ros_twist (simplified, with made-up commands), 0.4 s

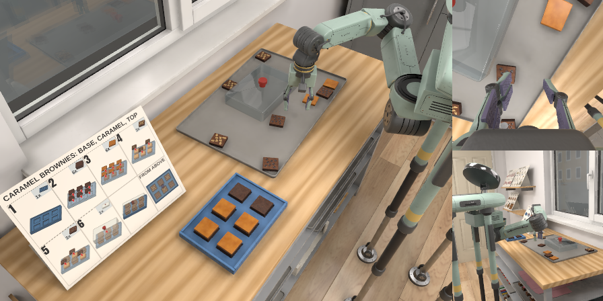R 561 -27 91, 0 1 -100, -95 -30 -1, 60. Base. Camera 340 1008 989, 29 -61 -74, -90 -43 0

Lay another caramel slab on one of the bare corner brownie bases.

twist: {linear: {x: -0.032, y: -0.243, z: -0.003}, angular: {x: -0.01, y: 0.00, z: -0.56}}
gripper: {position: 0.060}
cmd_vel: {linear: {x: 0.000, y: 0.000}, angular: {z: 0.000}}
